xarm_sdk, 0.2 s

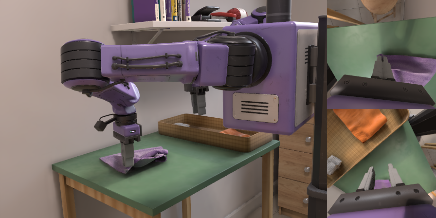R 393 -166 929, -8 1 -100, -82 57 7, 39. L 445 178 830, 0 1 -100, 92 -39 0, 4. Base. Camera -240 883 1185, 59 -78 -20, -80 -60 -5
right.set_servo_cartesian([393.1, -165.6, 928.8, 176.0, -2.1, -124.8])
right.set_gripper_position(354)
left.set_servo_cartesian([444.5, 178.3, 829.5, 180.0, -0.3, 67.0])
left.set_gripper_position(33)
base.move(0.0, 0.0, 0.0)

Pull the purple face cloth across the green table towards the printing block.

right.set_servo_cartesian([401.7, -109.6, 927.7, 178.9, -0.8, -132.9])
left.set_servo_cartesian([394.9, 215.3, 828.4, 180.3, 0.1, 76.0])
left.set_gripper_position(21)
